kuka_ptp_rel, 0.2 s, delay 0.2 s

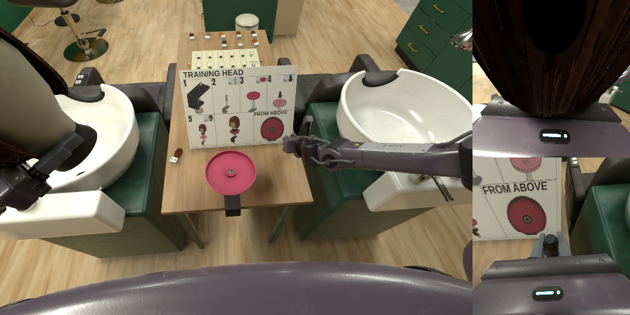R joints 66 46 -115 81 3 -31 -76, 632 -253 78, 76 3 -64, 4 -100 0, 23. L joints 53 122 -101 140 41 31 -107, 386 270 462, 76 -64 11, -65 -76 0, 58. Torso joints 857. Base. Head -4 57. Camera 125 -4 754, 54 -4 -84, -7 -100 0

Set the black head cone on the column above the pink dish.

R: PTP_REL {A1 3.75, A2 3.68, A3 1.24, A4 6.80, A5 -4.25, A6 -0.49, A7 -0.90}
R: GRIP(13.1)
L: PTP_REL {A1 -0.06, A2 -0.23, A3 -0.22, A4 -0.12, A5 0.12, A6 0.03, A7 -0.22}
L: GRIP(48.6)
SET_torso({t1 1.5})
